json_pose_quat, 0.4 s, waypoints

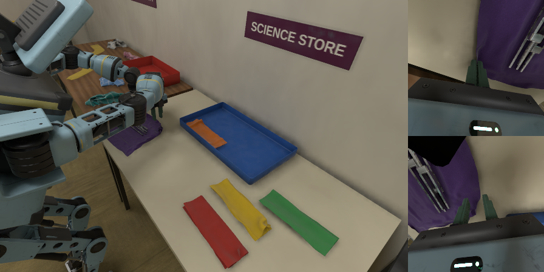R 600 68 48, -1 0 -100, 100 7 -1, 29. L 579 229 17, 1 -5 -100, -99 -13 0, 2. Base. Camera 105 -842 714, 53 58 -62, 75 -66 2
{"right": {"position": [0.600, 0.068, 0.048], "rotation": [0.005, -0.681, -0.732, 0.004], "gripper": 0.029}, "left": {"position": [0.579, 0.229, 0.017], "rotation": [0.017, 0.752, -0.658, 0.020], "gripper": 0.002}, "base": [0.000, 0.000, 0.000]}

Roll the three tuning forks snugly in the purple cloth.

{"right": {"position": [0.601, 0.064, 0.045], "rotation": [0.002, -0.688, -0.726, 0.001]}, "left": {"position": [0.579, 0.228, 0.017], "rotation": [0.017, 0.753, -0.658, 0.020], "gripper": 0.003}}
